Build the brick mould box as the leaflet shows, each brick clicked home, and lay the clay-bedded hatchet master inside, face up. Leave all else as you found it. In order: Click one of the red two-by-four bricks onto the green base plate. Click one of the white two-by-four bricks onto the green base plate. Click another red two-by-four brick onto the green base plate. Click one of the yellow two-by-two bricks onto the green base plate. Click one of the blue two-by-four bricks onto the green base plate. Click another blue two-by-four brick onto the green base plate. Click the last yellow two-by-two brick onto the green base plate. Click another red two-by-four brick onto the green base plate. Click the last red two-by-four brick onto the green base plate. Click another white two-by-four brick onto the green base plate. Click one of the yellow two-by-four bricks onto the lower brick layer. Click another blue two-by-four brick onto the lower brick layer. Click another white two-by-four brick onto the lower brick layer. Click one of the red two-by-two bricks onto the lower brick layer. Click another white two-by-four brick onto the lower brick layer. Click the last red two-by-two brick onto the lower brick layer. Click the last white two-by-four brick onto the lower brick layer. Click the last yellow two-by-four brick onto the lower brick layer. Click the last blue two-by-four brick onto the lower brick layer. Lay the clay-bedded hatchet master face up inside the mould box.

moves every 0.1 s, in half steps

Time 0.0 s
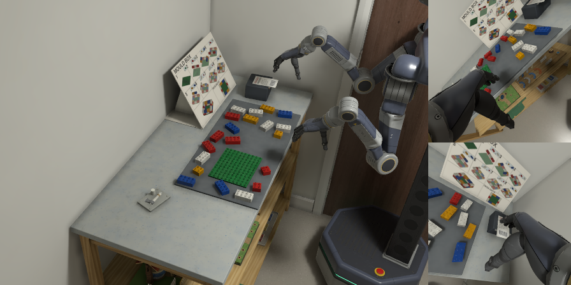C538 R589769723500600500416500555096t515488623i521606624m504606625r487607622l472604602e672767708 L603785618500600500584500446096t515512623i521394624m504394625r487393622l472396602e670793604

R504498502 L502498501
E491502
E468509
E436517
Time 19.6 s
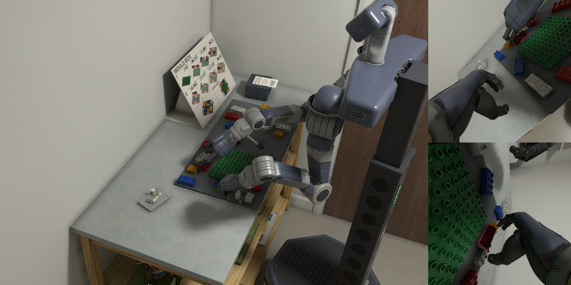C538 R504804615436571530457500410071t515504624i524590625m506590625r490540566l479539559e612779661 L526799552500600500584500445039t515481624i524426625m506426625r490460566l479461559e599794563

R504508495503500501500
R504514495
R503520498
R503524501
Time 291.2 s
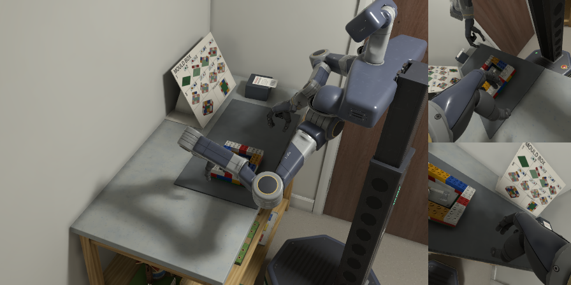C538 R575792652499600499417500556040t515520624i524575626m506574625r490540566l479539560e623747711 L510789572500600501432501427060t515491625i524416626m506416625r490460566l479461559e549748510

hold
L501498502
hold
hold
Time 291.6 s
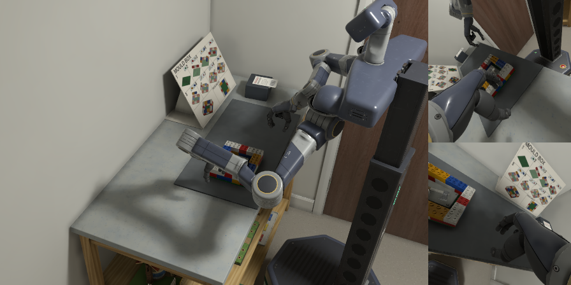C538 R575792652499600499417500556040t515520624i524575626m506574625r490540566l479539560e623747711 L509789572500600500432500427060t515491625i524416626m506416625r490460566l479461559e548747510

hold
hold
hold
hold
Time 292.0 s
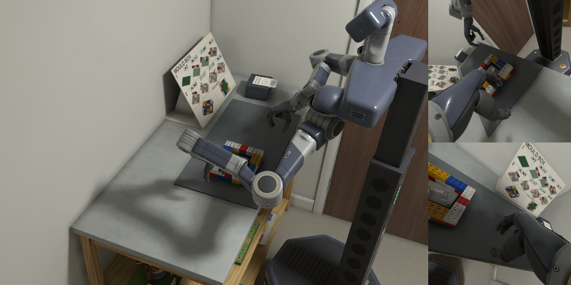C538 R575792652499600499417500556040t515520624i524575626m506574625r490540566l479539560e623747711 L509789572500600500432500427060t515491625i524416626m506416625r490460566l479461559e548748510

hold
hold
hold
hold
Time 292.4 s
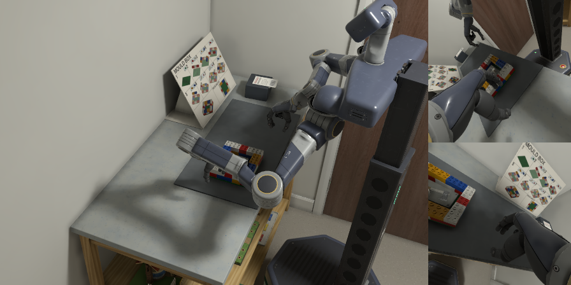C538 R575792652499600499417500556040t515520624i524575626m506574625r490540566l479539560e623747711 L509789572500600500432500427060t515491625i524416626m506416625r490460566l479461559e548748510

done
